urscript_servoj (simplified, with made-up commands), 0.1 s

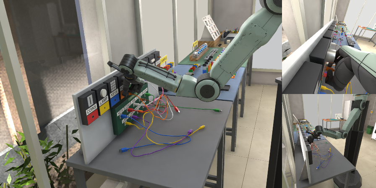R joints 32 30 84 -43 -100 104, 538 -461 1060, 28 -32 -91, -77 -63 -1, 1, tips 18 41 128, 25 68 131, 8 54 76, -14 52 67. Torso joints 778. Base. Camera 825 767 1550, -26 -89 -36, -95 31 -8
servoj([0.5544, 0.5200, 1.4668, -0.7477, -1.7498, 1.8230])
rq_move(253)
set_thumb([0.018, 0.041, 0.128])
set_index([0.025, 0.068, 0.131])
set_middle([0.008, 0.054, 0.076])
set_ring([-0.014, 0.052, 0.067])
set_torso([0.778])
set_base([0.000, 0.000, 0.0000])

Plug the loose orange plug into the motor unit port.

servoj([0.5546, 0.5208, 1.4656, -0.7473, -1.7502, 1.8227])
rq_move(252)
set_thumb([0.018, 0.040, 0.128])
set_index([0.026, 0.068, 0.131])
set_ring([-0.013, 0.052, 0.067])
